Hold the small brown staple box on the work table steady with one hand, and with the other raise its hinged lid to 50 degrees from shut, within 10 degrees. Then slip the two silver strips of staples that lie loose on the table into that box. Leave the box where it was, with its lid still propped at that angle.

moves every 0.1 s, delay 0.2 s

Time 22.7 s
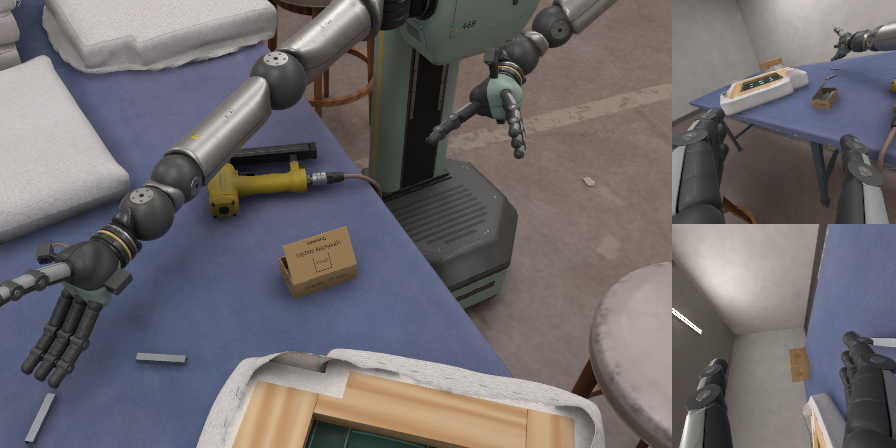C545 R405664372453502412503600501126t500424645i523574647m500574646r477574647e476658503 L559670478455516412418533548126t500576645i523426647m500426647r477426647e655611559

hold
R503498503
hold
hold
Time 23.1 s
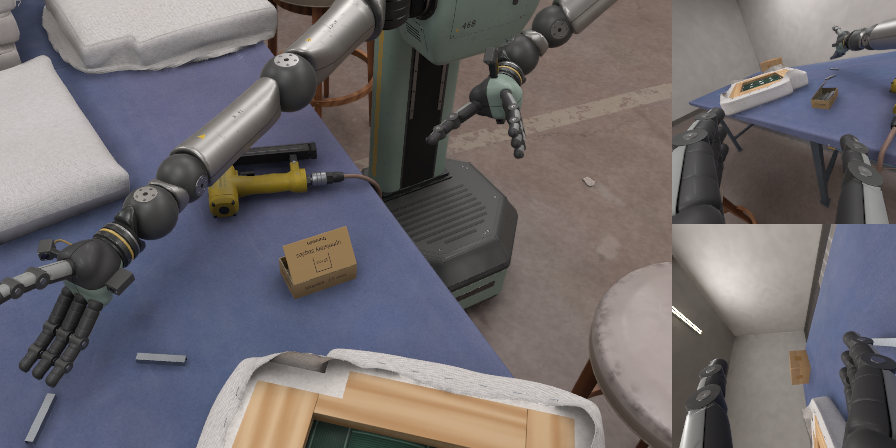C545 R406662372452502413501600502126t500424645i523574647m500574646r477574647e480657501 L559670478455516412418533548126t500576645i523426647m500426647r477426647e654611559

hold
hold
R502501504 L500501501
R502507504e501510499 L500508501e499510498
R501515504e503518498 L500517501e499519498
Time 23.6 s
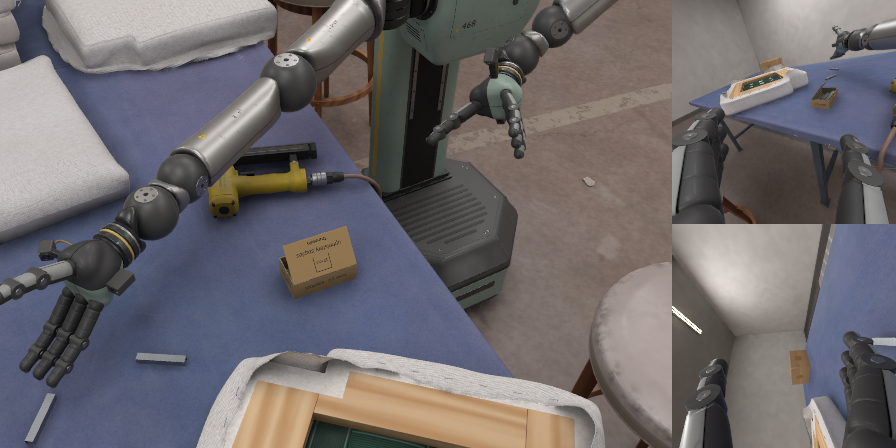C545 R406662372452502413501600502126t500424645i523574647m500574646r477574647e480657501 L559670478455516412418533548126t500576645i523426647m500426647r477426647e655611559

R502522503e504524498 L501524501e498524498
R502523503e502525499 L501524501e498524498
R502521503e501524500 L501522502e499523498
R502519503e501523500 L500520502e499523499
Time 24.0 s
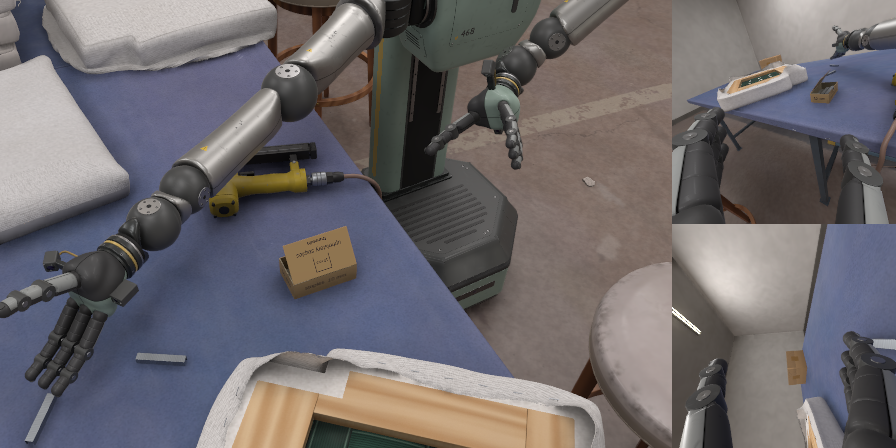C545 R406669372452502413501600502126t500424645i523574647m500574646r477574647e480663501 L559677478455516412418533548126t500576645i523426647m500426647r477426647e654617559

R502515503e500521500 L500516501e500521500
R502508503e499514501 L500509501e500515501
L501501501
Ri500504498
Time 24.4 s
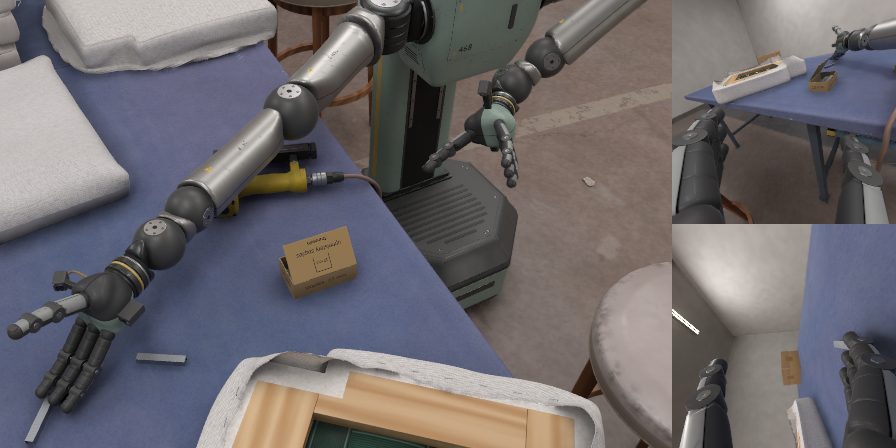C545 R406678372452502413501600502126t500424645i523572647m500574646r477574647e480673501 L559686478455516412418533548126t500576645i523426647m500426647r477426647e654627559

Ri500505498
hold
Rt500501500i500506498
R501500503
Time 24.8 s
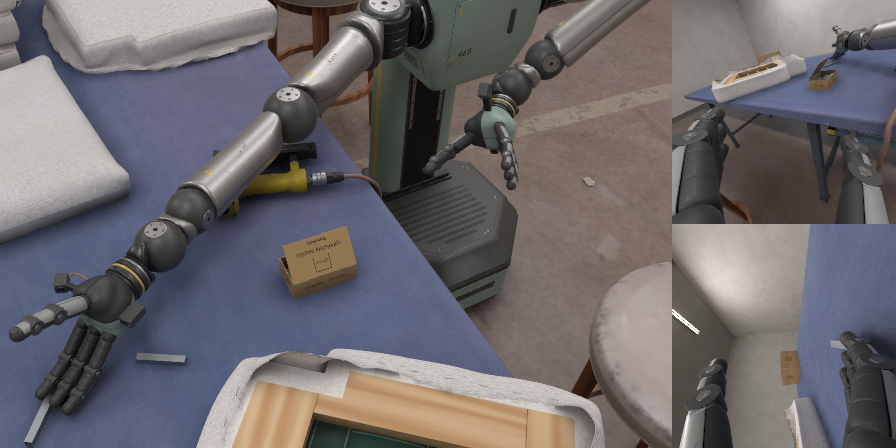C545 R406679372452502413501600502126t500424645i523571647m500574646r477574647e480674501 L559687478455516412418533548126t500576645i523426647m500426647r477426647e654628559

R501501504i500507498e495503503
hold
R501501504i500509496
Ri500510496
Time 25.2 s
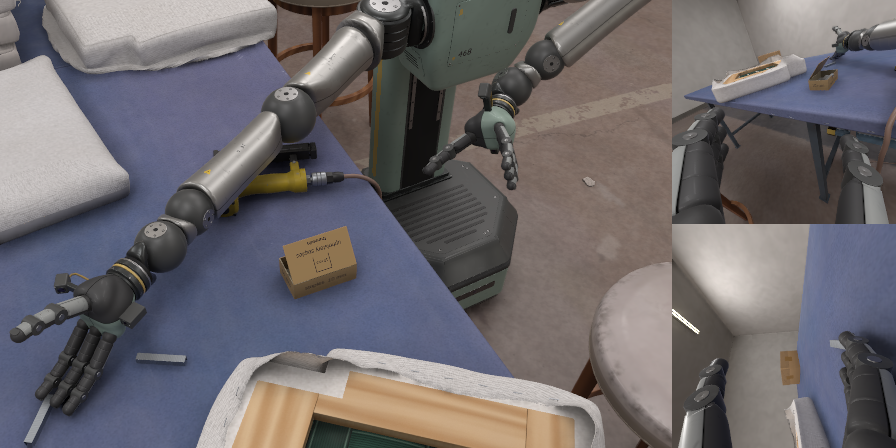C545 R406679372452502413501600501126t500425645i523570648m500574646r477574647e479674502 L559687478455516412418533548126t500576645i523426647m500426647r477426647e654628559

R502501504i500511495
R503500505i500512495
R503500507501500499500i500513494
R504500509502500499500i500514494
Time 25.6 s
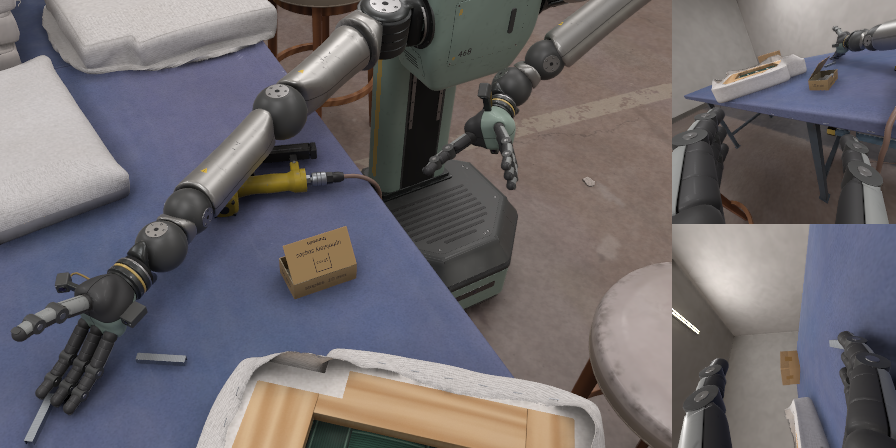C545 R406679372452501413501600501126t500425645i523569649m500574646r477574647e475674504 L559687478455516412418533548126t500576645i523426647m500426647r477426647e654628559

R505501510502500499500i500515493
R506501512502500499500i500515493
R507501514502500498500i500516493
R507501515503500498500i500516492
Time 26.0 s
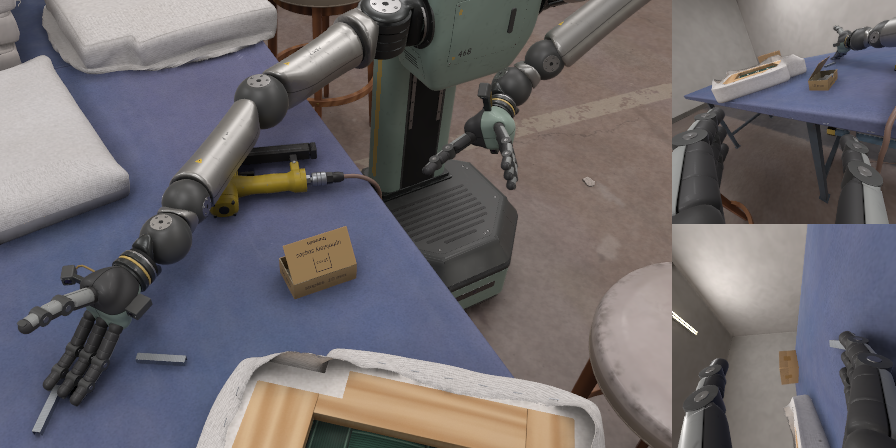C545 R408679375451503413501600503126t500425645i523570648m500574646r477574647e466674511 L559687478455516412418533548126t500576645i523426647m500426647r477426647e654628559

R508501515503500498500i500517492
R507502514503500499500
R506502512502500499500i500517492
R504502509502500499500i500518491
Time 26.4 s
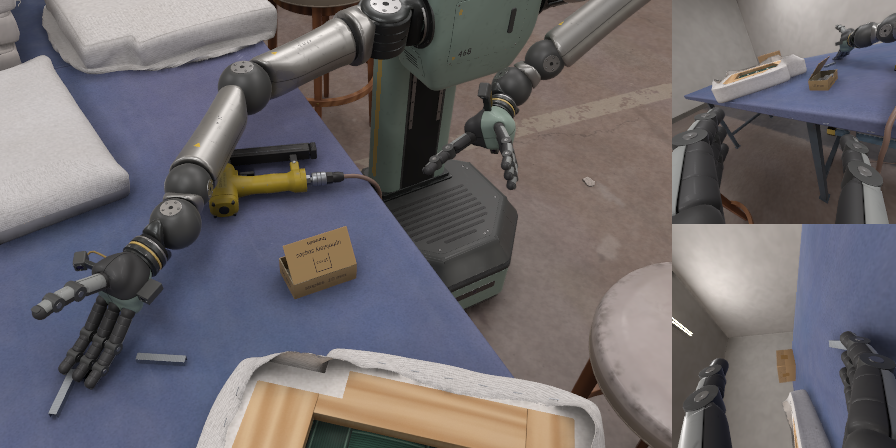C545 R411678381451507413503600506126t500425645i523571648m500574646r477574647e458672520 L559687478455516412418533548126t500576645i523426647m500426647r477426647e654628559

R503502505i500518491
R502502503501500499500i500519491
R501503501
Ri500519491
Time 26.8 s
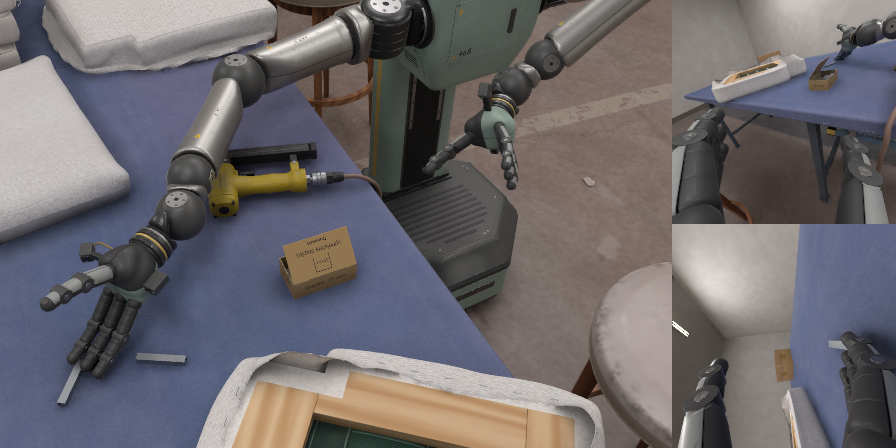C545 R412678384451509413504600508126t500425645i523572647m500574646r477574647e455671524 L559687478455516412418533548126t500576645i523426647m500426647r477426647e654628559

hold
Ri500519490
R503504505501501499500
R506504512502501499500i500520490
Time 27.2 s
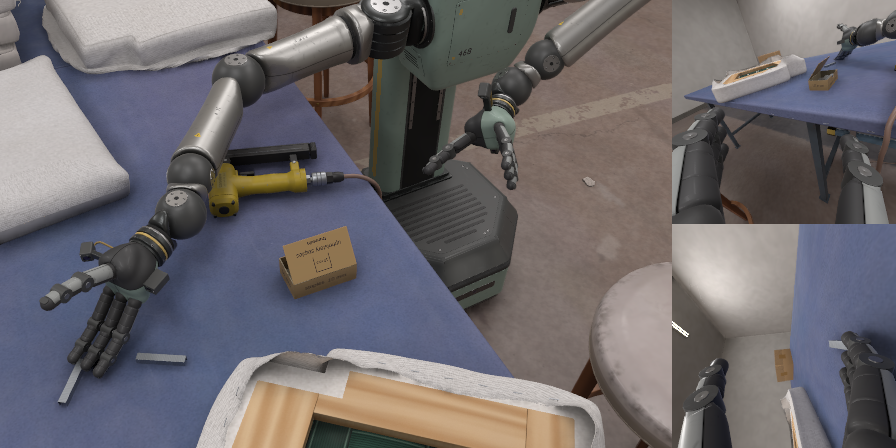C545 R412678384451509413504600508126t500425645i523572647m500574646r477574647e455671524 L559687478455516412418533548126t500576645i523426647m500426647r477426647e654628559

R509504519502501499500i500521489
R511503525503502498500
R513504527504502498500i500521489
R514503526504502498500i500522488
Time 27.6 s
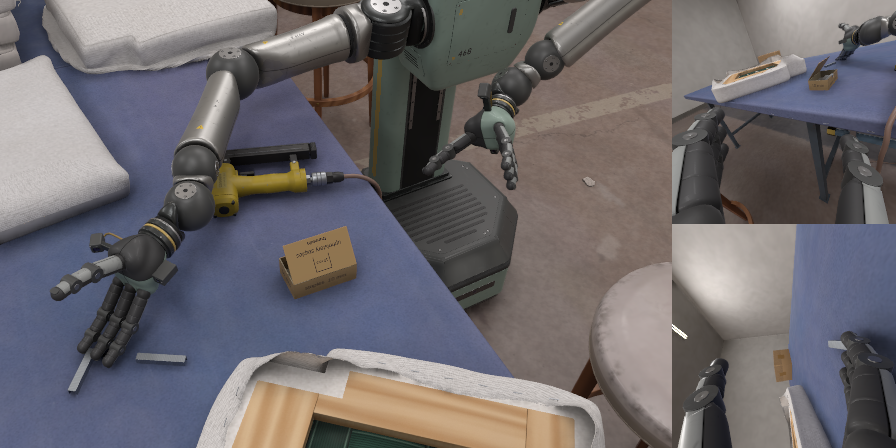C545 R415678390450511414505599509126t500425645i523572648m500574646r477574647e451670528 L559687478455516412418533548126t500576645i523426647m500426647r477426647e654628559

R514504526503502498500i500522488
R515504526503502498500
R515504525504502498500i500522488e493502516
R516503525504502498500i500523488
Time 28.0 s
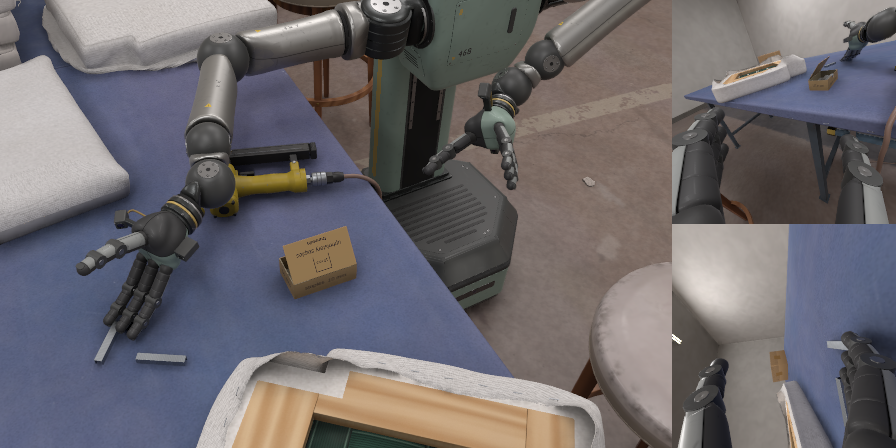C545 R421678401447515416508599513126t500425645i523572647m500574646r477574647e446668538 L559687478455516412418533548126t500576645i523426647m500426647r477426647e654628559

R517503525503502497500
R518504525503502497500i500523488
R518504524504503498500
R518504523504503498500
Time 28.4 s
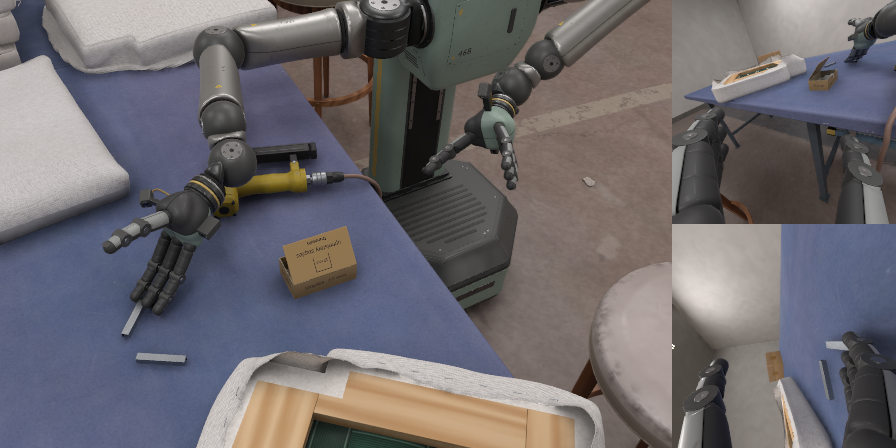C545 R428678412446520419511598516126t500425645i523573647m500574646r477574647e443668545 L559687478455516412418533548126t500576645i523426647m500426647r477426647e654628559

R518504522503502497500
R519502522502502497500
R520502522503502498500i500514492
R520501521503502498500i500513492
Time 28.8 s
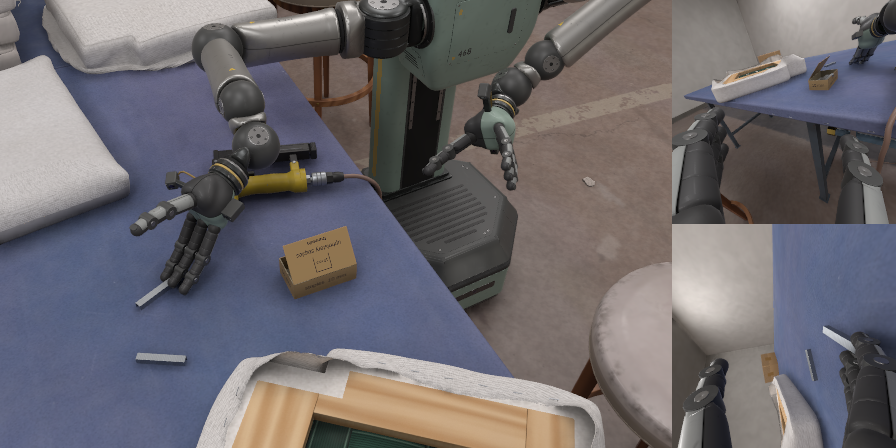C545 R435679421444525421515597520126t500425645i523581644m500572647r477574647e442668548 L559687478455516412418533548126t500576645i523426647m500426647r477426647e654628559

R517501517503502498500i500512493m500503499
R513501513
R508497509501501499500i500509494
R503491504i500508495
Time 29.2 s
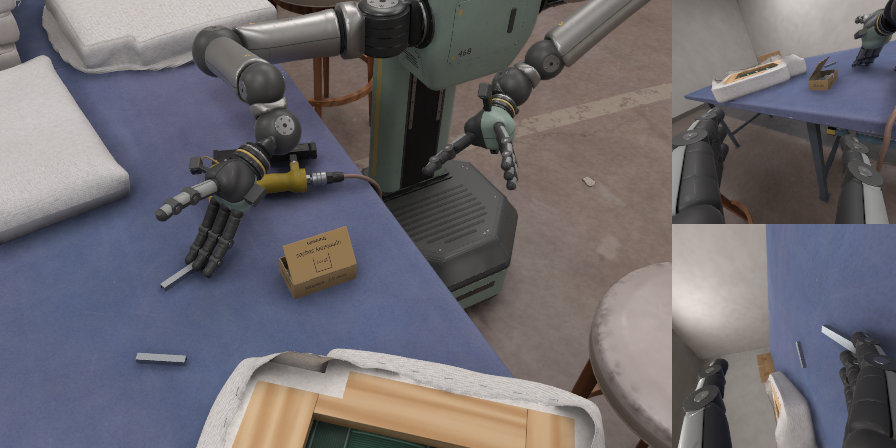C545 R442679428442529423517596523126t500425645i523581644m500573647r477574647e442669547 L559687478455516412418533548126t500576645i523426647m500426647r477426647e654628559

R501483501i500504497m500502500
R501477501i500495503m500501500
R501477502i500488506m500499500
R500482502i500488506
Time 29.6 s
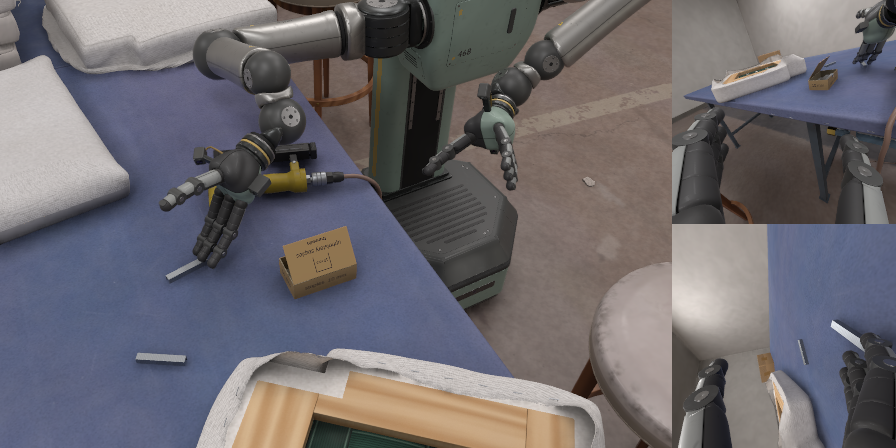C545 R444674430442530424518595524126t500425645i523588640m500576646r477574647e443669545 L559687478455516412418533548126t500576645i523426647m500426647r477426647e654628559

R500489501i500491504
hold
R501498501i500498501
hold
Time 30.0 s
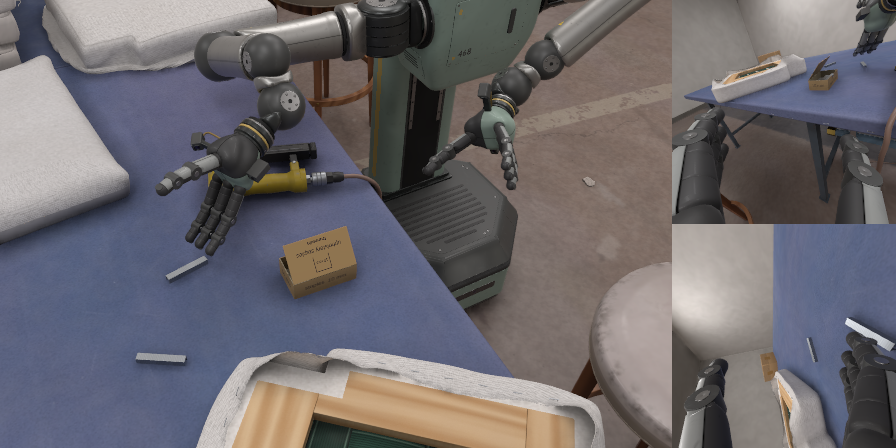C545 R444668430442530424518595524126t500424645i523576646m500574646r477574647e444668542 L559687478455516412418533548126t500576645i523426647m500426647r477426647e654628559

hold
Ri500501500r500502499
Ri500510496r500510495
Ri500517491r500517491
Ri500523486r500519489
Ri500518488r500515491
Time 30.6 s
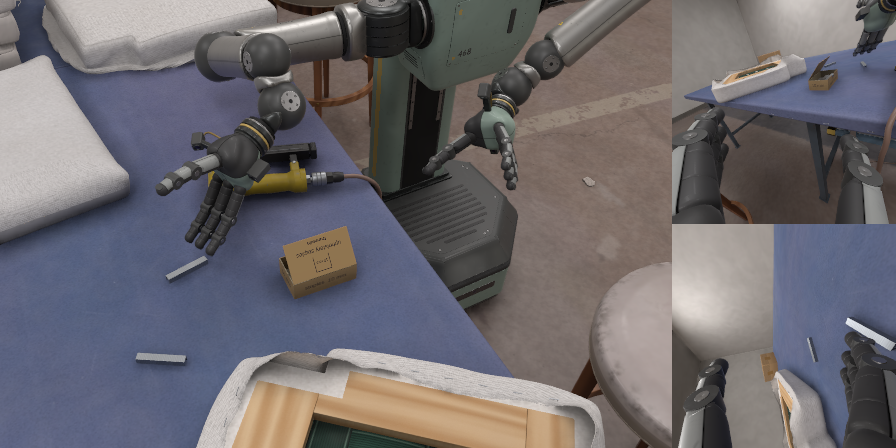C545 R444668430442530424518595524126t500425645i523577646m500574646r477576646e444668542 L559687478455516412418533548126t500576645i523426647m500426647r477426647e654628559

Ri500513490r500512491
Rr500510493
hold
Rm500499500
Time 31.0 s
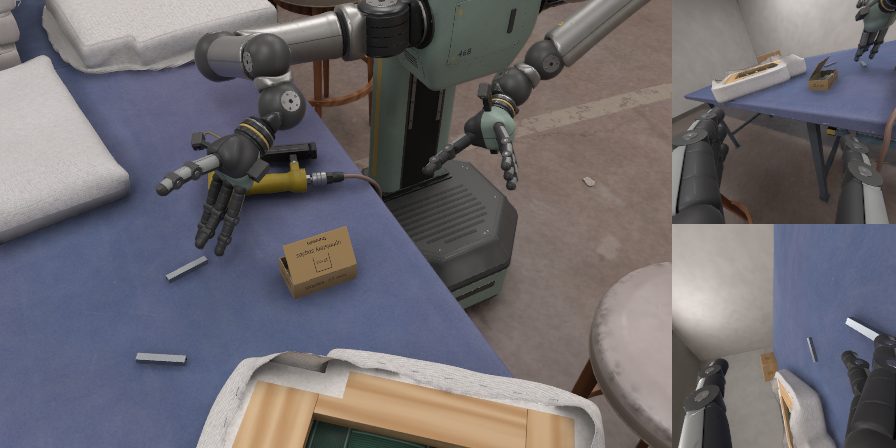C545 R444668430442530424518595524126t500425645i523599632m500574646r477596634e444668542 L559687478455516412418533548126t500576645i523426647m500426647r477426647e654628559

R500500502502501497500t500504500m500495500
R498502502506501492500t500507500m500492500
R498503502507501491500t500510500m500490500
R497504503505501494500t500511500m500489500e502490496 Le498501499
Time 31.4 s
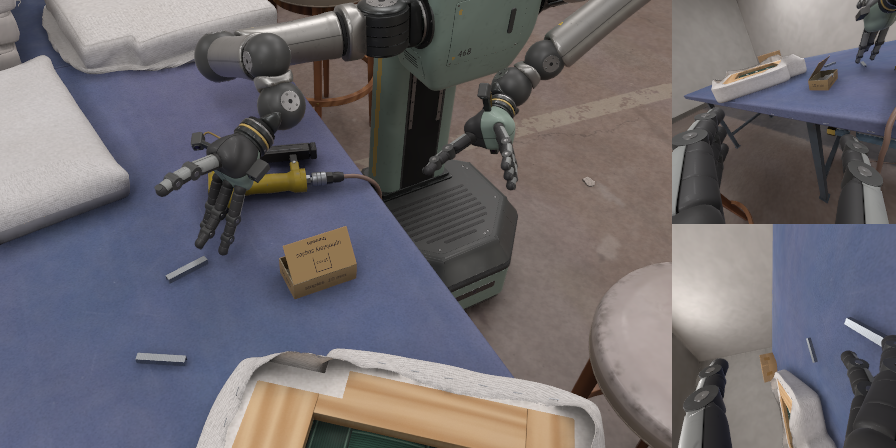C545 R444669430442532425520595525126t500425645i523602629m500573646r477602629e445668541 L559687478455516412418533548126t500576645i523426647m500426647r477426647e654628559

R499503502503500496500t500509499m500489500e500486502
R500502502503500497500t500508499m500489500e501484501
R500501502503500497500t500506499m500489500e501487501
R499502502503501496500t500506500m500495500e501490502
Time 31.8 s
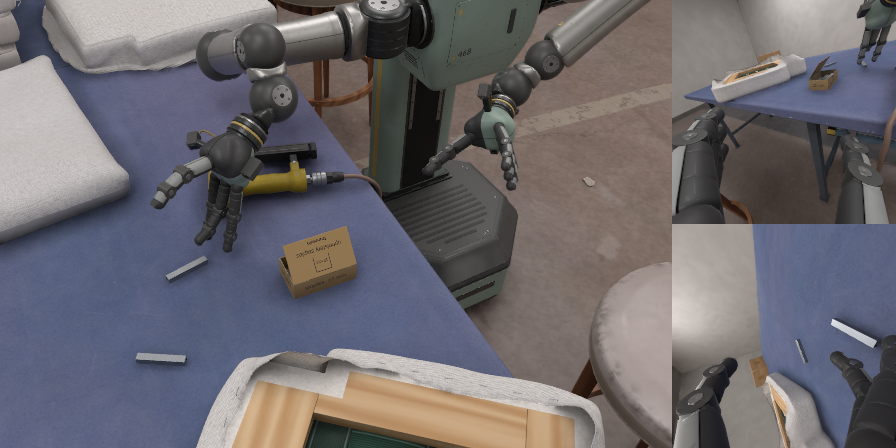C545 R443671430445543428529590532105t500437645i523602629m500560647r477602629e446665539 L559687478455516412418533548126t500576645i523426647m500426647r477426647e654628559

R499501502502501496500t500507500m500495500e501488501
R500501501502500497500t500508500e501489501
R500501501502500497500t500500501i500499501m500492500r500499501e501491501
R499501502503500497500t500498500i500501500m500499500r500501500e502492499
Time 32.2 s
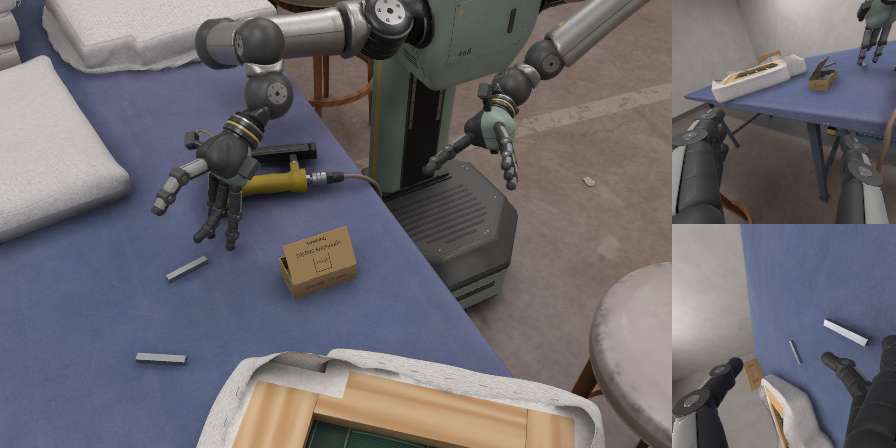C545 R443672431447549431534587535090t500444645i523602629m500551646r477602629e446659539 L559687478455516412418533548126t500576645i523426647m500426647r477426647e654628559

R499500502503500497500t500500499e502493499
R500500502502500497500t500503499m500502500e502494498
R499501502502501497500t500506500i500498502m500493500r500498501e502494498
R499501502503501497500t500504500i500499500m500501500r500501499e502495498
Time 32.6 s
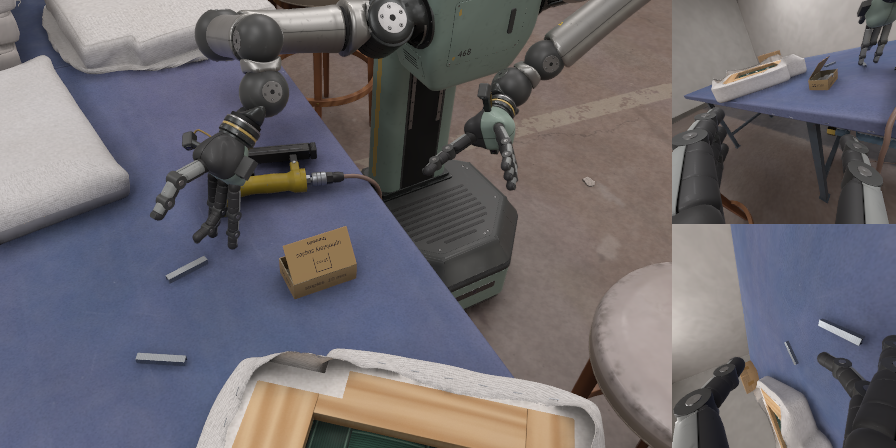C545 R443673431450554433538584539085t500445645i523603629m500547647r477603629e447655540 L559687478455516412418533548126t500576645i523426647m500426647r477426647e654628559

R498504502505501493500e504487498
R496508503509501487500i500501499e507479497
R495510504512501484500e511473493
R494510504514502483500e515469492
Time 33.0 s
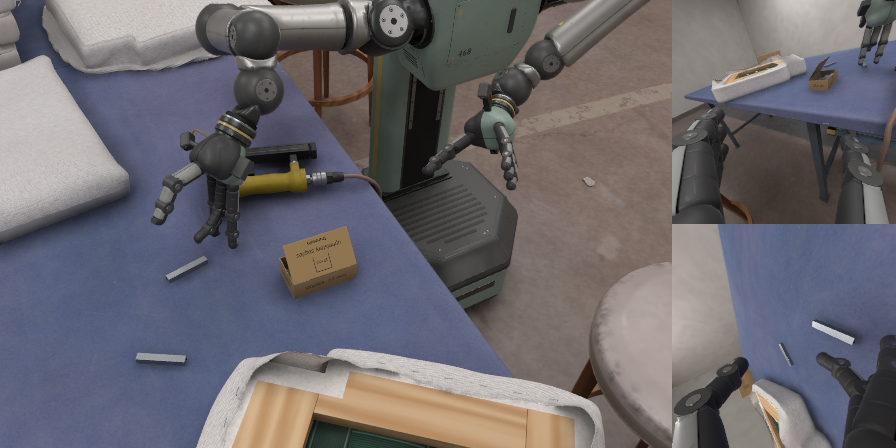C545 R442674431453561436545579542079t500449645i523601630m500546647r477600631e448651539 L559687478455516412418533548126t500576645i523426647m500426647r477426647e654628559

R494511504515502481500e522463487
R494511503516502479500e531462479
R496508503514502481500e534470473
R497506503512501485500e535481470
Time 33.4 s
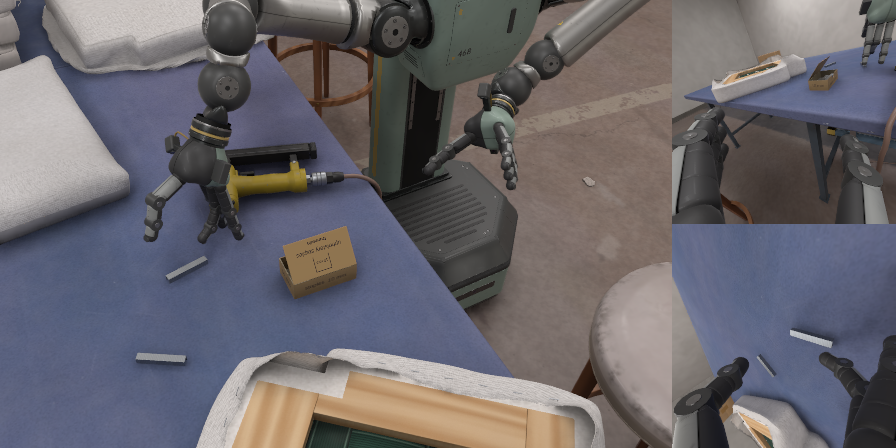C545 R440680432470583452563554555081t500450645i523603629m500548647r477601630e454637536 L559687478455516412418533548126t500576645i523426647m500426647r477426647e654628559

R497505503510501486500e537490465
R497504502509502487500e541500459
R497502501508502489500e540511458
R499501500507501490500
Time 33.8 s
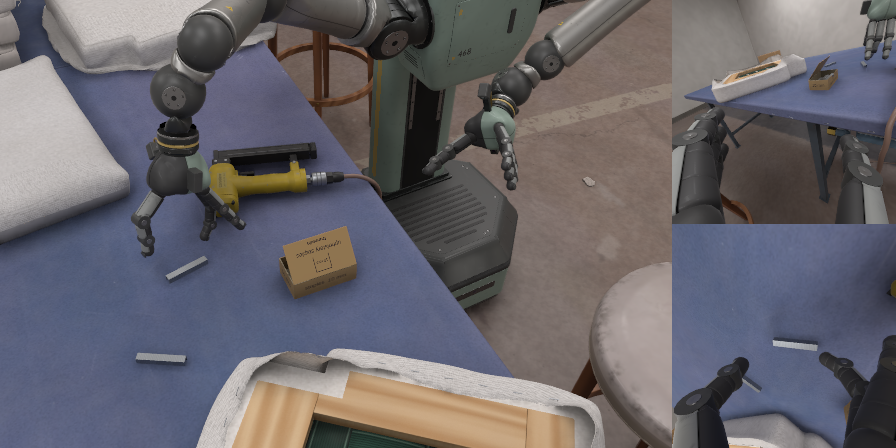C545 R439683432490594468574529561081t500450645i523603629m500548647r477601630e470627523 L559687478455516412418533548126t500576645i523426647m500426647r477426647e654628559

R500501501506501491500
R500501502505501492500
R500501504504500493500
hold
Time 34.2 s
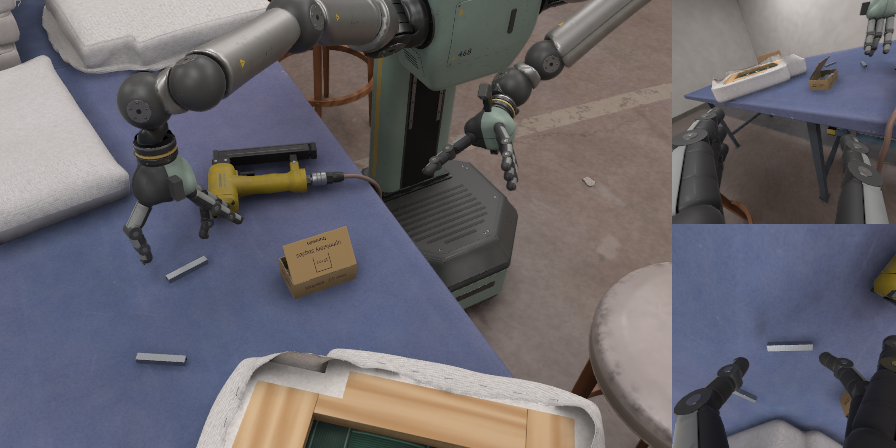C545 R439685432506598481578507562081t500450645i523603629m500548647r477601630e483634508 L559687478455516412418533548126t500576645i523426647m500426647r477426647e654628559

hold
hold
hold
hold
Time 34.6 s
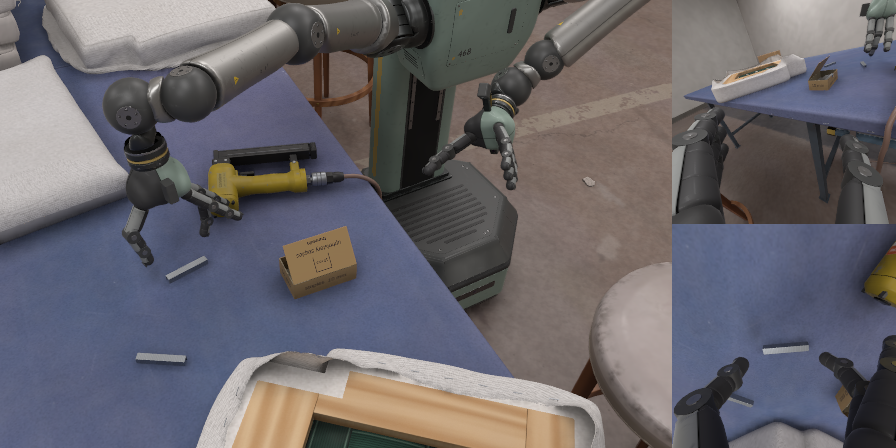C545 R439686432512598485578500562081t500450645i523603629m500548647r477601630e483637507 L559687478455516412418533548126t500576645i523426647m500426647r477426647e654628559

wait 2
R501499503
hold
R501499502
hold
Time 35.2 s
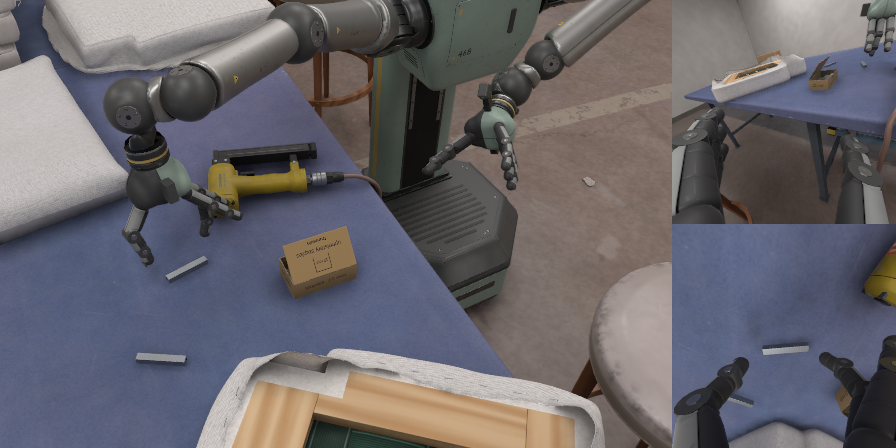C545 R439686433512598485579500562081t500450645i523603629m500548647r477601630e483637507 L559687478455516412418533548126t500576645i523426647m500426647r477426647e654628559

R501500501
R503505500
R505512498
R505515497
R505515497501500500500
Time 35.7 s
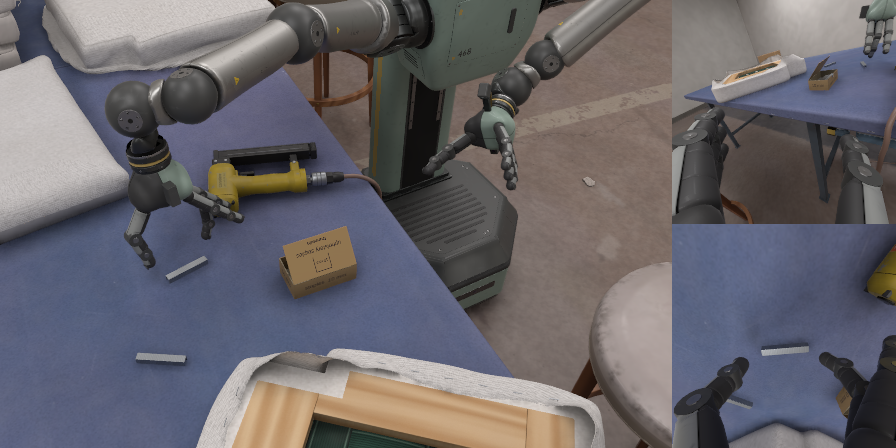C545 R440688432512598485578500562081t500450645i523603629m500548647r477601630e483637507 L559687478455516412418533548126t500576645i523426647m500426647r477426647e654628559

R505513499
R504511500
R502505501
hold
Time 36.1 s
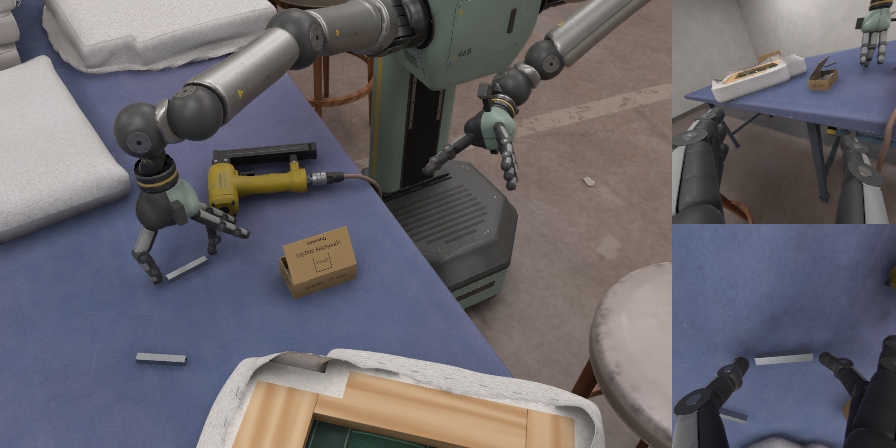C545 R441695430512598486578499562081t500450645i523603629m500548647r477601630e483639506 L559687478455516412418533548126t500576645i523426647m500426647r477426647e654628559

hold
Rt500504500m500497500
Rt500506500m500495500
R501499502t500505500m500495500
Rm500495500
Rt500502500m500496500
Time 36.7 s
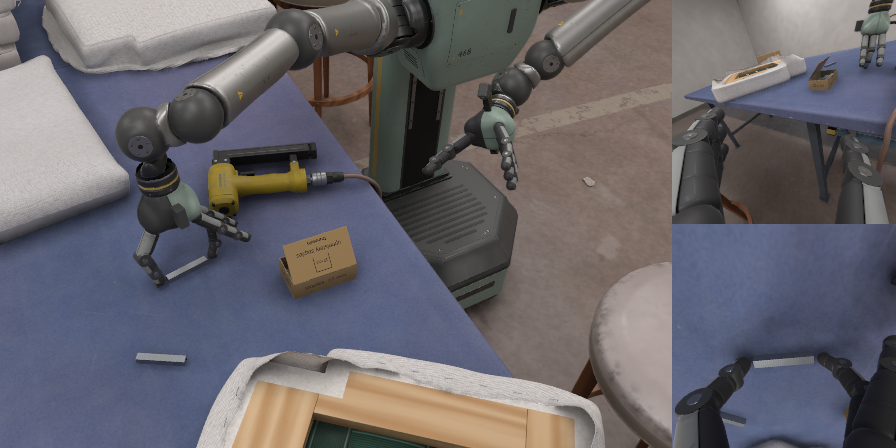C545 R442696430512598486578499562075t500453645i523603629m500546646r477601630e482639506 L559687478455516412418533548126t500576645i523426647m500426647r477426647e654628559

Rt500502500
Rt500503500
Rt500502500i500499501m500497500r500501499
R504497502499501500500t500507500i500496503m500489499r500499500
R511494504498502499500t500512499i500494505m500481497r500496503e499494503
R521491507497502497500t500513499i500494505m500482497r500494505e494485511
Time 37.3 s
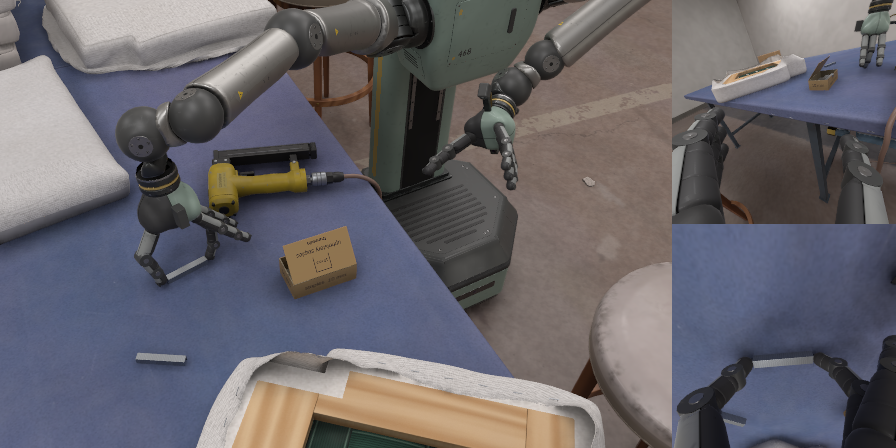C545 R442696430512598486578499562069t500455645i523603629m500541646r477601630e482639506 L559687478455516412418533548126t500576645i523426647m500426647r477426647e654628559

R531488509497503496500t500511499i500494505m500486498r500494505e483477525
R538486511497503496500t500507500i500494505m500492500r500496503e474476535
R542485512496503496500t500505500i500493505m500494500e468484538
R542485511495504496500t500504500m500496500r500500499e470492535
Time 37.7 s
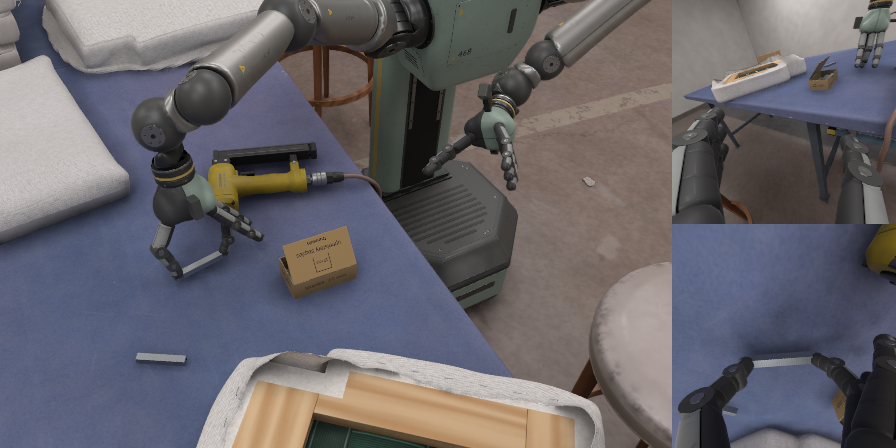C545 R450693432515597481581499559065t500456645i523597634m500538646r477593637e478632513 L559687478455516412418533548126t500576645i523426647m500426647r477426647e654628559

R545485511494505494500t500503500i500499501r500503498e471497536
R548485512493506492500i500500499m500496500r500504497e472502536
R545487510491507491500t500502500i500503498m500497500r500502499e473509532
R541490507490508490500i500504496r500504497e474519525
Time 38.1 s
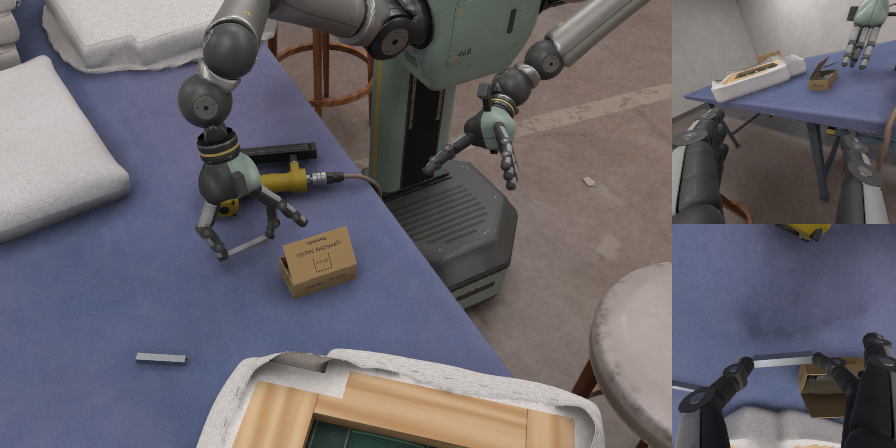C545 R468687436520594473584498554066t500456645i523591639m500540647r477592638e464627530 L559687478455516412418533548126t500576645i523426647m500426647r477426647e654628559

R535494504491507490500i500505496r500505496e478524515
R529496501493506492500t500503500m500495499e484524508
R522497500496504495500t500504500i500501500m500494499r500502499e492517501
R515499500498502497500i500498501e496511498
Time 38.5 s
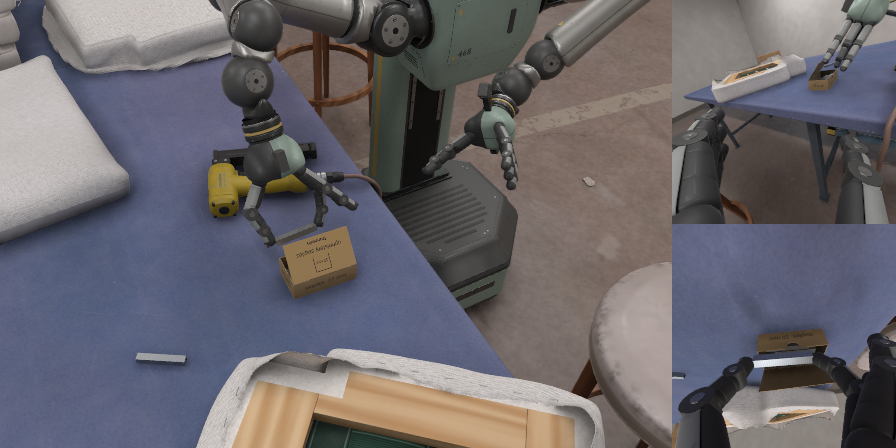C545 R484683439527587459589494545067t500456645i523593636m500540647r477595636e453634542 L559687478455516412418533548126t500576645i523426647m500426647r477426647e654628559

R508499501498501498500i500497502m500495500r500499501e498506499
R502499501499500499500t500503500i500498501m500496500r500498501e499502500
R500499502i500501499m500497500e500501499
Rt500502500i500503499r500499500
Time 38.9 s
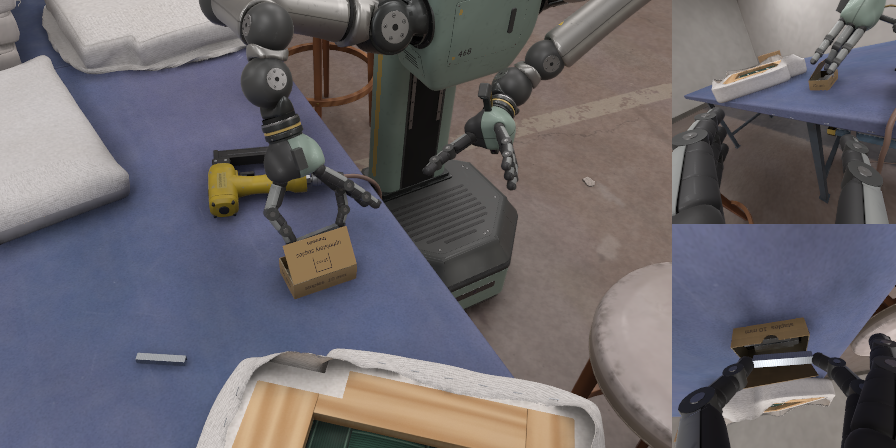C545 R492682438531582452591490541066t500456645i523593636m500540647r477598633e450639543 L559687478455516412418533548126t500576645i523426647m500426647r477426647e654628559

R501499501t500503500m500495500r500499500
R502502498i500501500
R503507494t500504500i500499501m500494500r500498502
R503510492i500500499
